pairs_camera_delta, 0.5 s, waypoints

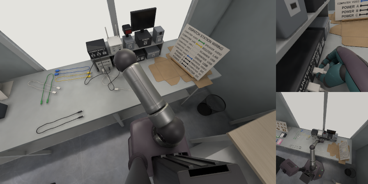R -68 -285 975, -19 -20 96, 96 -25 14, 2, tips 14 35 124, 16 60 125, 7 45 62, -10 43 56, -22 42 51. Base. Head -6 61. Camera 753, 0 -49 -87

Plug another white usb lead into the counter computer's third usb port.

position x=+4 y=+2 z=-1 rotation rx=+0.1 ry=+0.0 rz=+0.0 grip=-2 thumb thumb_x=+1 thumb_y=+4 thumb_z=-1 index index_x=+1 index_y=-4 index_z=-1 middle middle_x=+0 middle_y=+0 middle_z=+1 ring ring_x=+0 ring_y=+0 ring_z=+0 little little_x=+0 little_y=+0 little_z=+0 | base forward=+0 left=+0 turn_left=+0.0
